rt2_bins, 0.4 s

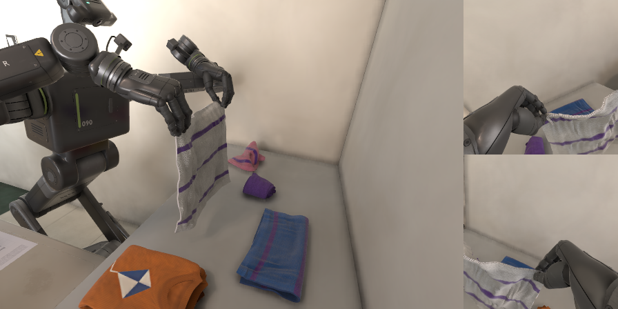R 528 -124 1142, 25 43 -87, 93 15 34, 0, tips 14 38 126, 17 52 126, 4 50 126, -13 47 122, -28 49 110. L 489 111 1143, 37 -29 -88, -93 -15 -34, 0, tips 14 -46 122, 21 -58 126, 4 -51 124, -13 -51 122, -27 -52 109. Base. Camera 842 -541 1304, -38 83 -40, 89 45 9

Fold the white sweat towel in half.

0 128 128 128 128 128 128 255 128 128 128 128 128 128 128 128 128 128 128 128 128 128 128 128 128 128 128 128 128 255 128 128 128 128 128 128 128 128 128 128 128 128 128 128 128 128 128 128
